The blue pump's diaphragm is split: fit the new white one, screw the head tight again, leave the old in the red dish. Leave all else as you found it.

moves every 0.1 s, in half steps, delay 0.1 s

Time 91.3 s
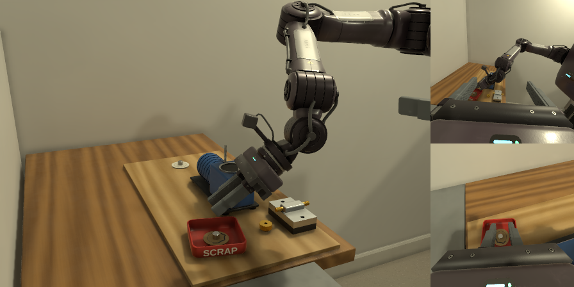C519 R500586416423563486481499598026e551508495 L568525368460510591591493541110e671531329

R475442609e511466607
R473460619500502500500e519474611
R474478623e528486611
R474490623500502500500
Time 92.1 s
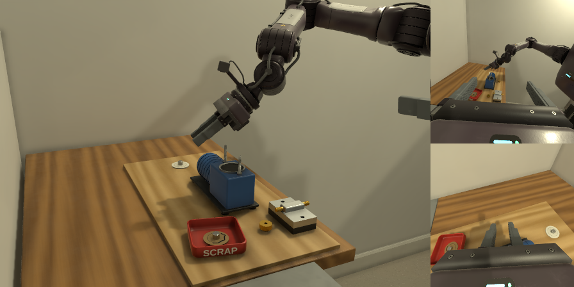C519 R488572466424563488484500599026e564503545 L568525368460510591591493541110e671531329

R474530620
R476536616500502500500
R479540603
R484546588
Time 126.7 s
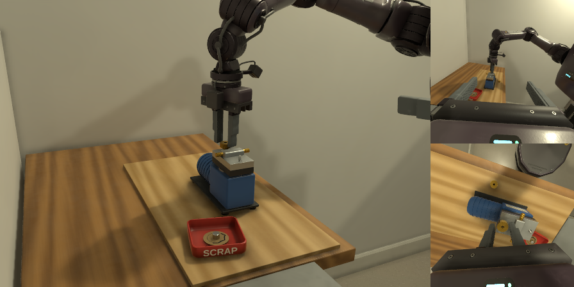C519 R507573461500600500578500438031e556486515 L568525368460510591591493541110e671531329

R501498502500390500500
R501498502500390500500
R501498502500392500500
R503500503500392500500e501498492
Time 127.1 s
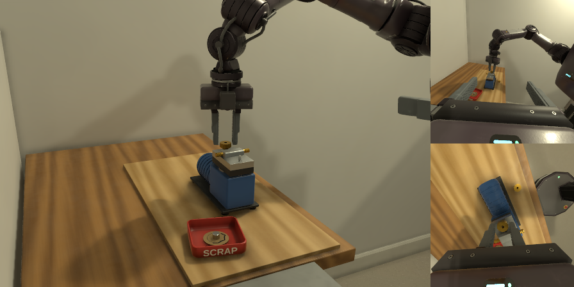C519 R507573461500600500599500516031e557482514 L568525368460510591591493541110e671531329

R503498503498390501500
R503500503500390500500e496508495
R501498502500390500500
R501500502500390500500e496506493
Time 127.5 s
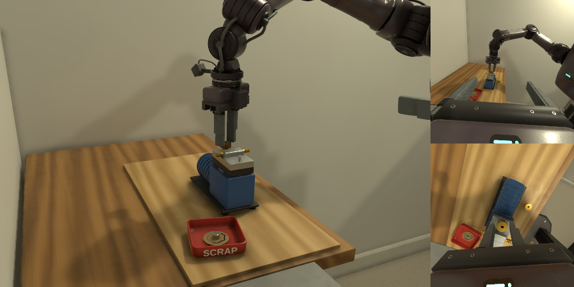C519 R507573461500600500554500584031e558482514 L568525368460510591591493541110e671531329

R501498502500390500500e496508495
R503500503500390500500
R501498502498390501500e498502494
R501498502500390500500
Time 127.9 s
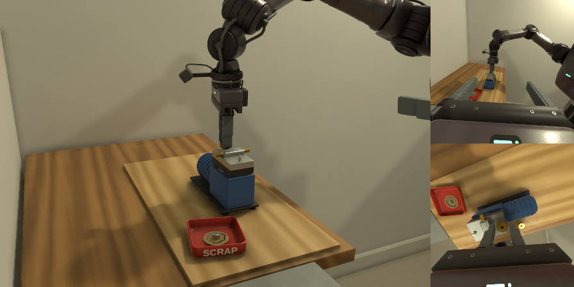C519 R507573461500600500473500596031e558482513 L568525368460510591591493541110e671531329

R503500503500390500500e498504491
R501498502500390500500
R503500503500390500500e498504494
R501498502500390500500e495510497
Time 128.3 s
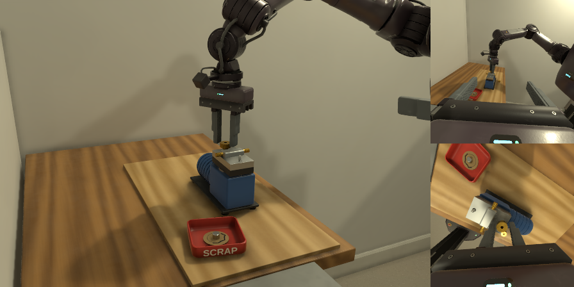C519 R507573461500600500410500544031e558481513 L568525368460510591591493541110e671532329

R503500503499392498500
R503498503500396500488e498504494
R503498503500420500500
R503500503500454500500
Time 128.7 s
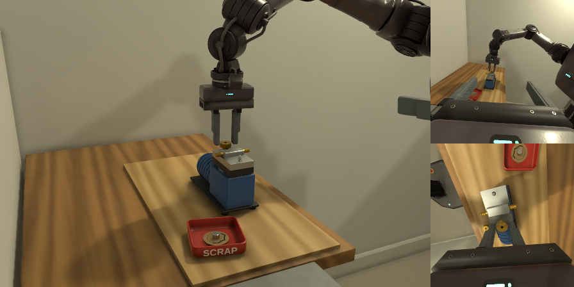C519 R507573461500600500405500467031e558482514 L568525368460510591591493541110e671531329

R501498502500492500500
R501498502500528500500
R501498502500568500500
R501498502500598500500
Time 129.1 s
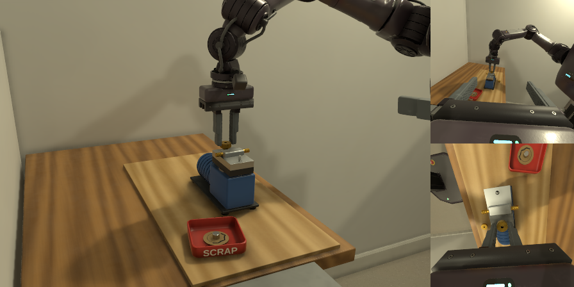C519 R507573461500600500404500472024e558482514 L568525368460510591591493541110e671531329

R501498502498612501493
R501498502498614501504
R501498502500614500500e493514495
R501498502500614500500e498502491
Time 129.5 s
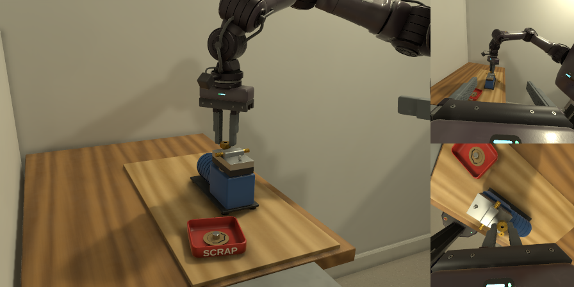C519 R507573461500600500415500553023e556487516 L568525368460510591591493541110e671531329

R501498502500614500500e499498490
R501498502500614500500
R501498502500614500500e496506493
R500498503501614502500e499496490
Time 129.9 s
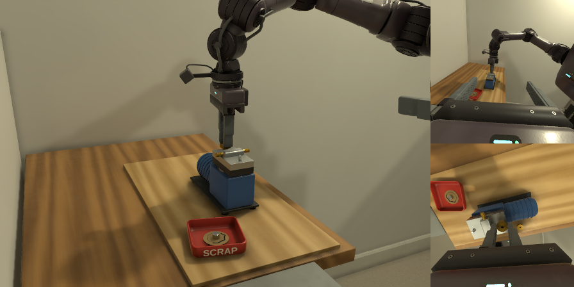C519 R507573461501600500485500599024e556488516 L568525368460510591591493541110e671531329

R500498503501612502500e499496490
R500498503501614502500e499502493
R500498503500614500500e498502491
R500498503500614500500e498502491
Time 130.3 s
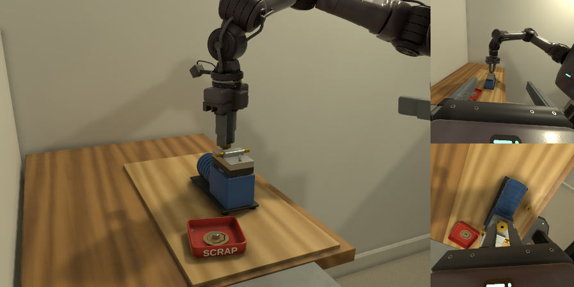C519 R507573461500600500566500575024e556488516 L568525368460510591591493541110e671531329

R500498503501614502500e499500490
R500498503501614502500e499500490
R500498503500614500500e498500491
R501498504500614500500e498500491
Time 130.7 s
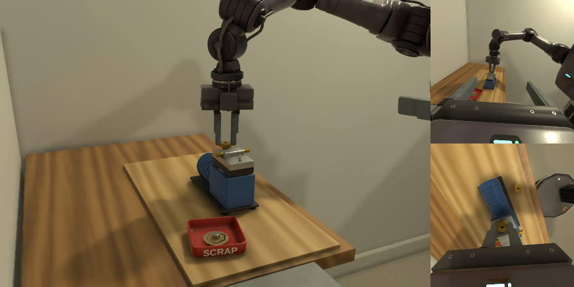C519 R507573461500600500600500498024e556488515 L568525368460510591591493541110e671532329

R501498504500614500500e498500491
R503498503500614500500e498502491
R503498503500614500500e498502491
R503498503500608500510e498502491
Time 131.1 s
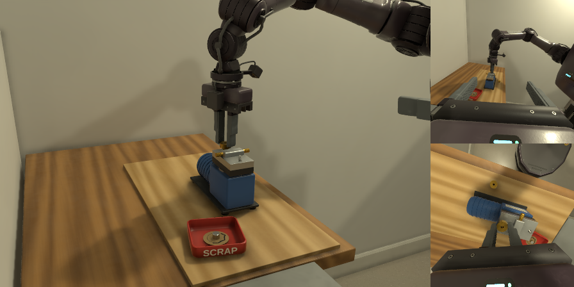C519 R507573461500600500563500422024e556487516 L568525368460510591591493541110e671531329

R503498503500580500507
R503498503500548500500
R503498503500508500500
R503498503500472500500
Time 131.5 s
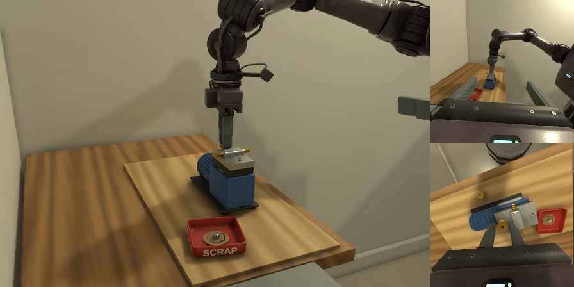C519 R507573461500600500517500402031e555488516 L568525368460510591591493541110e671531329

R503498500500432500500e503486485
R503498500500400500500
R501498502500388500500
R501498502500386500500e506480482
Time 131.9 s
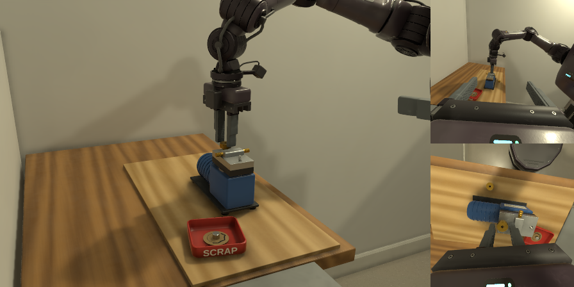C519 R507573461500600500568500427031e556486515 L568525368460510591591493541110e671531329

R503498503500386500500
R503498503500388500500e502492490
R501500502500386500500
R501500502500386500500e499502493
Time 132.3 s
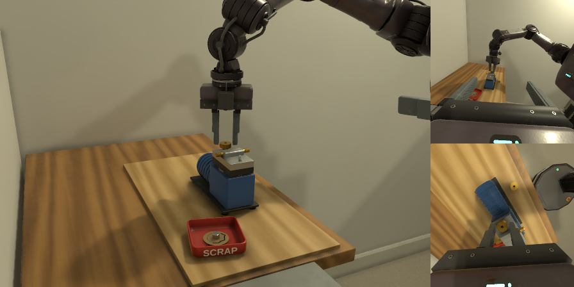C519 R507573461500600500600500505031e558482513 L568525368460510591591493541110e671531329

R501498502500386500500e497508497
R503500503500388500500
R503498503500386500500e498502494
R503498503500386500500e496508495
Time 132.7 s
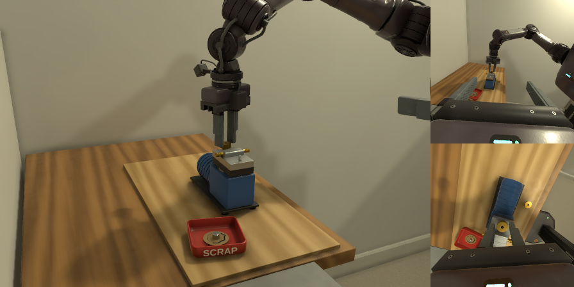C519 R507573461500600501561500579031e558482513 L568525368460510591591493541110e671531329

R501500502500386500500
R501498502500386500500e498504494
R501496502499386498500
R503500503499386498500e498504494
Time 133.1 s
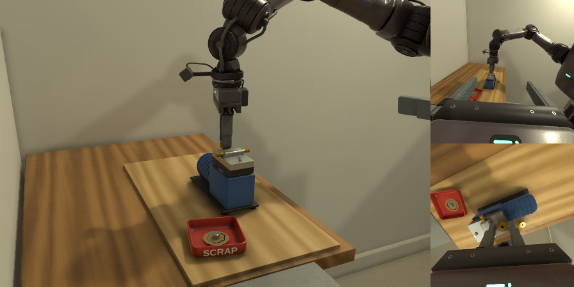C519 R507573461500600500479500598031e558482513 L568525368460510591591493541110e671531329

R501500502498386501500e498504494
R503500503500388500500e498504494
R503498503500388500500e496504493
R501498502500386500500
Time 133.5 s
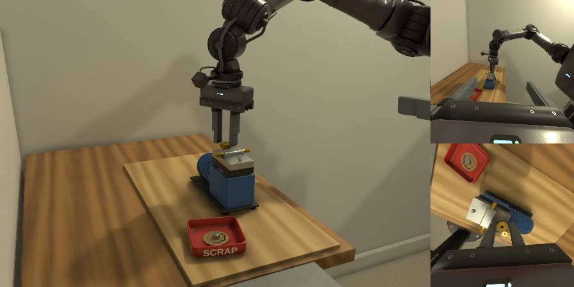C519 R507573461500600500412500547031e558482513 L568525368460510591591493541110e671531329

R501500502500386500500e498502491
R503498500500392500489
R503500503500418500500e498504494
R503498503500450500500
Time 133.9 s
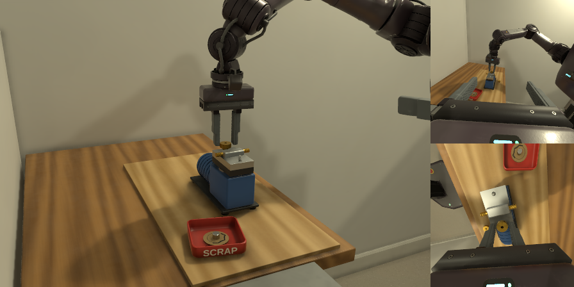C519 R507573461500600500405500468031e558481513 L568525368460510591591493541110e671531329

R501500504499478498500e495512497
R501498502500492500500
hold
R501498502500500500493
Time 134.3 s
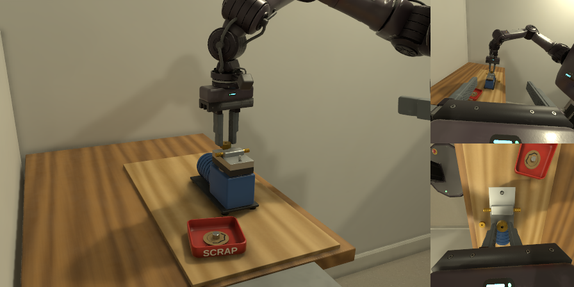C519 R507573461500600500412500453024e557482514 L568525368460510591591493541110e671531329

R501498502500502500504
hold
hold
R501498502500516500500
R501498502500536500500
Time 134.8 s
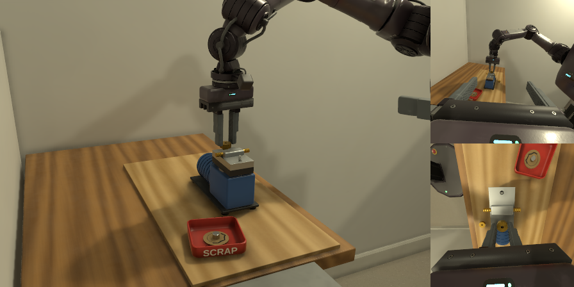C519 R507573461500600500412500453023e557482513 L568525368460510591591493541110e671531329

R501498502500568500500
R503498503498598501500
R503498503498610501500
R503498503500614500500
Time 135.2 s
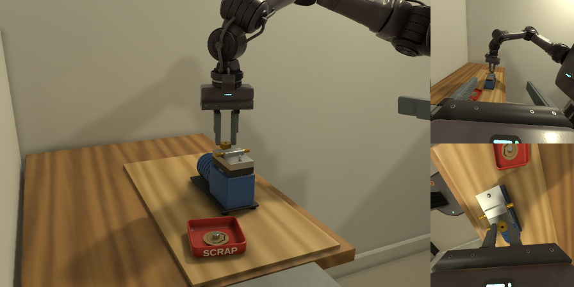C519 R507573461500600500400500501024e556485515 L568525368460510591591493541110e671531329

R503498503500614500500e498504491
R501498502500614500500
R501498502500614500500e499498490
R503498503500614500500
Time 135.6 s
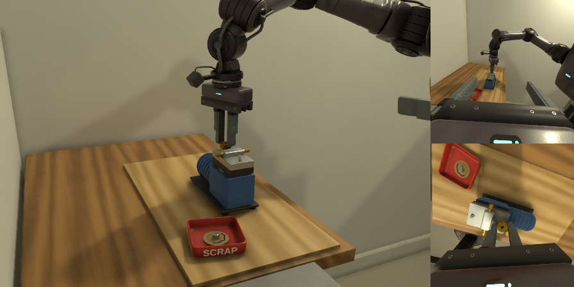C519 R507573461500600500436500577024e556488516 L568525368460510591591493541110e671532329

R503498503500612500500e499498493
R503498503500614500500
R503498503501614502500e499498490
R503498503500614500500
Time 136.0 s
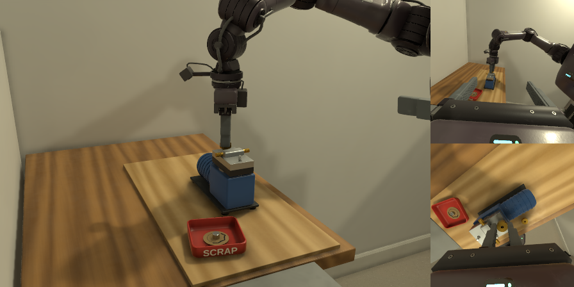C519 R507573461500600500517500598024e556488516 L568525368460510591591493541110e671531329

R501498502500614500500e499500490
R501498502500614500500
R501498502500614500500e498500489
R501498502500614500500
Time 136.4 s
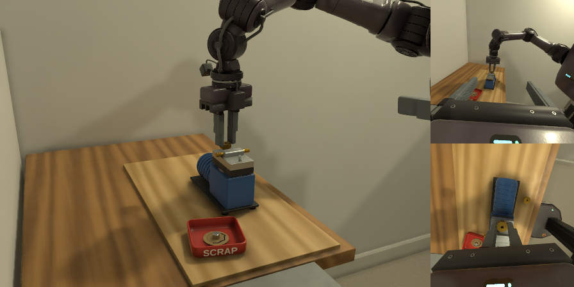C519 R507573461500600500586500550023e556488516 L568525368460510591591493541110e671532329

R501498502500614500500e498498489
R501498502500614500500
R501498502500614500500e498498489
R501498502500614500500
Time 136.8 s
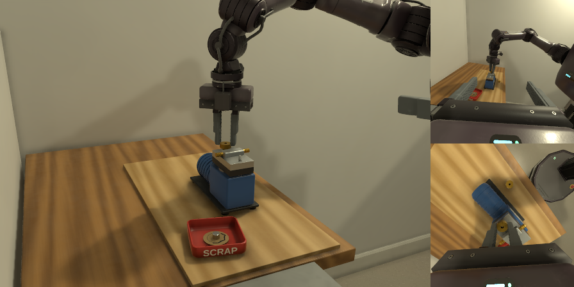C519 R507573461500600500594500466024e556488516 L568525368460510591591493541110e671531329

R501498502500612500500e499500493
R501498502500608500510e501496492
R501498502500582500507
R501498502500548500500
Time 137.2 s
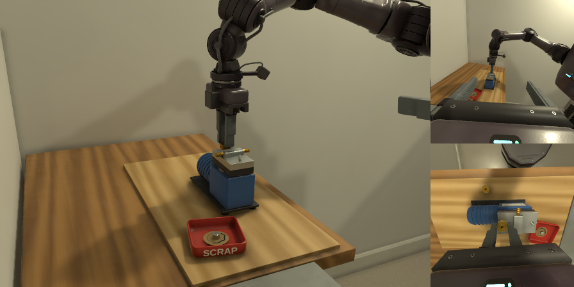C519 R507573461501600500537500407024e556488515 L568525368460510591591493541110e671531329

R503498503500508500500
R503498503500472500500
R503498503498432501500
R503498503498400501500e505480488
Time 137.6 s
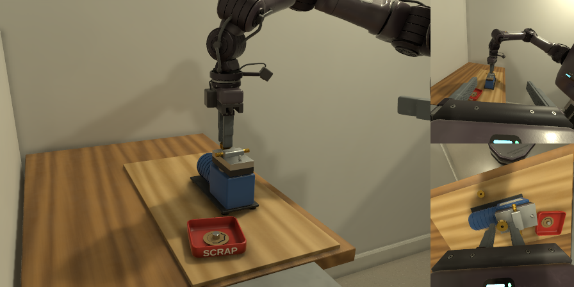C519 R507573461501600500527500404030e555488515 L568525368460510591591493541110e671531329

R503498503500388500500
R503498500500386500500
R503500500500386500500
R501500502500386500500
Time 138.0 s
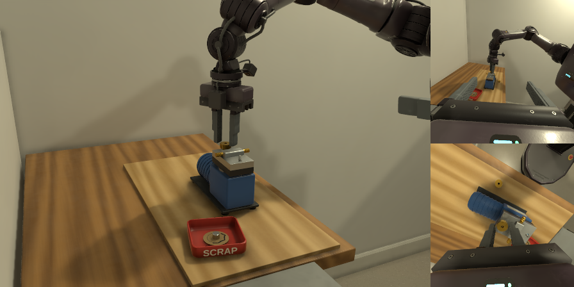C519 R507573461501600500588500453030e557484514 L568525368460510591591493541110e671531329

R503498503500386500500e502494490
R503498503498386501500e499502496
R503498503498388501500e496504495
R501498502500388500500
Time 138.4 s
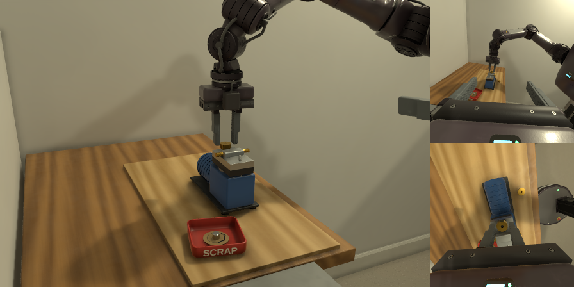C519 R507573461500600500593500537030e558482514 L568525368460510591591493541110e671532329

R501500502500386500500e498504491
R501498502498386501500
R501500504500386500500e496506495
R501498502500386500500
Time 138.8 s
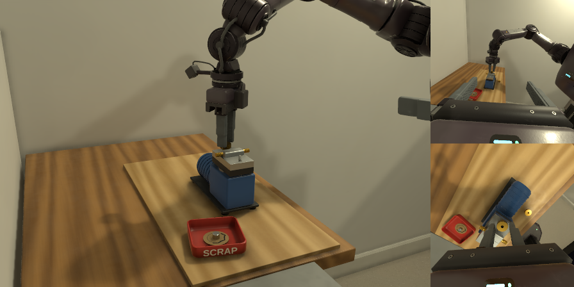C519 R507573461500600500532500595030e558482514 L568525368460510591591493541110e671532329

R503500503500388500500e498504491
R501498502498386501500e498506494
R503500503500386500500e498504494
R503498503500386500500e496504493
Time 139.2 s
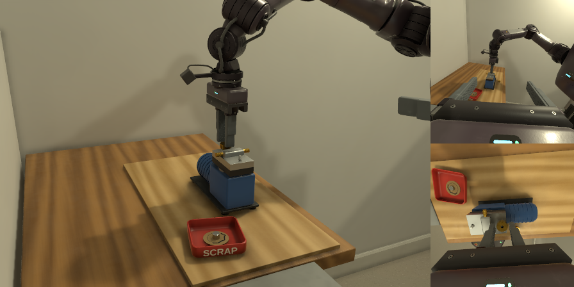C519 R507573461500600500449500586030e558482514 L568525368460510591591493541110e671532329

R503498503500386500500
R501498502500386500500e498502491
R503498500500388500500e495510494
R503502503500392500489
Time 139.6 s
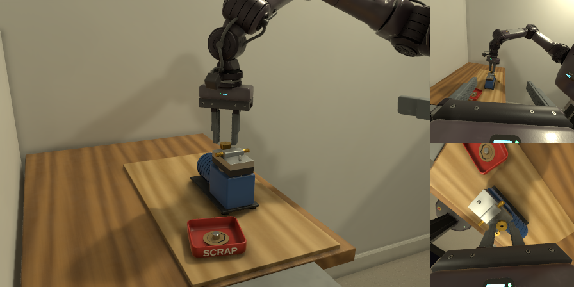C519 R507572461500600500401500516030e558481513 L568525368460510591591493541110e671531329

R500500503500418500500
R501498502500454500500
R504498502499492498500
R503498503500528500500
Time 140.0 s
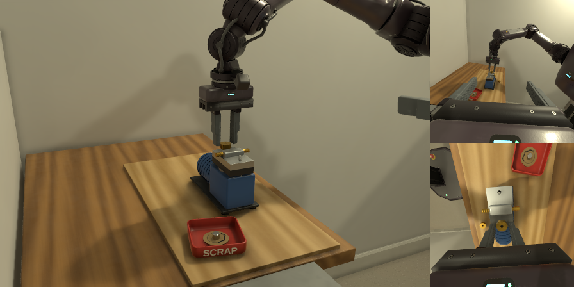C519 R507573461500600500410500457028e558481513 L568525368460510591591493541110e671531329

R501498502500568500500
R501498502500600500500
R501498502498612501494
R501498502498614501500
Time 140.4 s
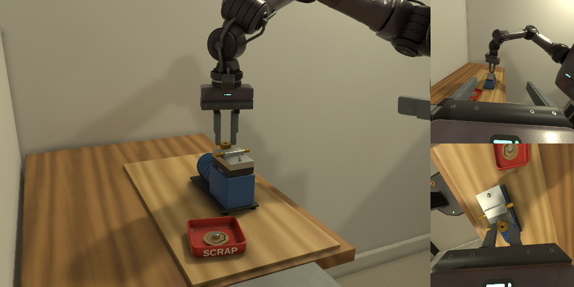C519 R507573461500600500400500501023e557484514 L568525368460510591591493541110e671531329

R501498502500614500500
R501498502500614500500e495510494
R501498502500614500500e498504494
R501498502500612500500e498502491
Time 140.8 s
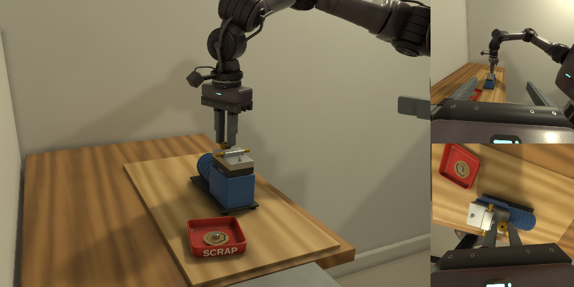C519 R507573461500600500436500577023e556487516 L568525368460510591591493541110e671531329

R501498502500614500500e499498490
R501498502501614502500e499498490
R501498502501614502500e498504491
R501498502500614500500e498502491
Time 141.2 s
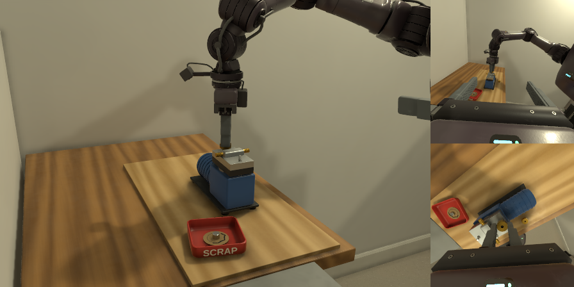C519 R507573461500600500517500598023e556487515 L568525368460510591591493541110e671531329

R501498502500614500500e498502491
R501498502500614500500e498500491
R501498502500614500500e498502491
R503498503500614500500e498500491
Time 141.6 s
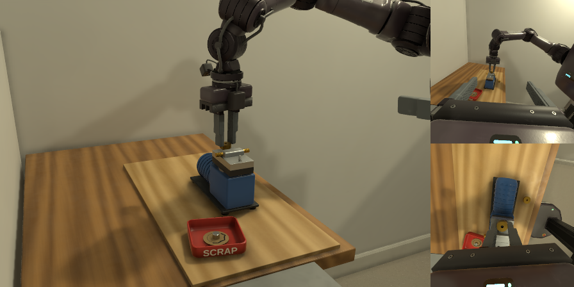C519 R507573461500600500587500550023e556487516 L568525368460510591591493541110e671531329

R503498503500614500500e498502491
R503498503500614500500e498502491
R503498503500614500500e496504490
R503498503500614500500e498498489
